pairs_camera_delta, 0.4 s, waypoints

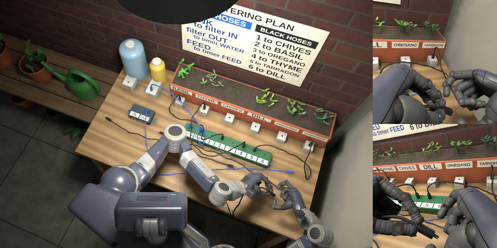R 344 277 1339, -70 1 72, 38 -84 38, 26, tips 16 19 107, 17 76 108, 6 43 74, -10 40 65, -21 39 59. L 316 260 1322, 70 54 47, -39 84 -38, 1, tips 15 -38 124, 24 -53 125, 7 -55 125, -10 -42 60, -22 -41 54. Base. Camera 2372, -2 -42 -91

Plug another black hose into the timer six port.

R: position x=+34 y=-7 z=+3 rotation rx=+3.6 ry=+4.6 rz=-1.7 grip=+1 thumb thumb_x=+0 thumb_y=+0 thumb_z=+0 index index_x=+0 index_y=+0 index_z=+0 middle middle_x=+0 middle_y=+0 middle_z=+0 ring ring_x=+0 ring_y=+0 ring_z=+1 little little_x=+1 little_y=+0 little_z=+0 | L: position x=+6 y=-27 z=+29 rotation rx=+3.4 ry=-8.0 rz=+3.7 grip=-1 thumb thumb_x=+1 thumb_y=-5 thumb_z=-1 index index_x=-1 index_y=+2 index_z=-1 middle middle_x=+0 middle_y=+3 middle_z=-1 ring ring_x=+0 ring_y=+0 ring_z=+0 little little_x=+0 little_y=+0 little_z=+0 | base forward=+0 left=+0 turn_left=+0.0
